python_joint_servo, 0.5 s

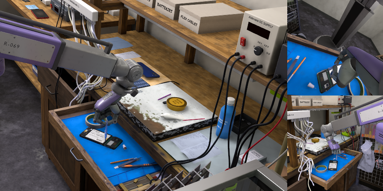R joints -43 69 186 1 -101 -162, 449 341 87, 16 -8 -98, -88 -47 -11, 0, tips 18 39 103, 20 55 103, 7 33 70, -8 29 64, -17 31 56. Torso joints 698. Camera 773 -899 934, -14 87 -48, 97 21 10
arm.servo_j([-0.745, 1.201, 0.186, 0.014, -1.755, -2.835])
arm.gripper.move(0.000)
arm.move_thumb(0.018, 0.039, 0.103)
arm.move_index(0.020, 0.055, 0.103)
arm.move_middle(0.007, 0.033, 0.070)
arm.move_ring(-0.008, 0.029, 0.064)
arm.move_little(-0.017, 0.031, 0.056)
torso.move(0.698)

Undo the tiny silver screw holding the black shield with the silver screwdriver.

arm.servo_j([-0.732, 1.210, 0.185, 0.052, -1.764, -2.766])
arm.move_thumb(0.021, 0.058, 0.088)
arm.move_index(0.023, 0.041, 0.093)
arm.move_ring(-0.008, 0.029, 0.063)
arm.move_little(-0.016, 0.031, 0.057)
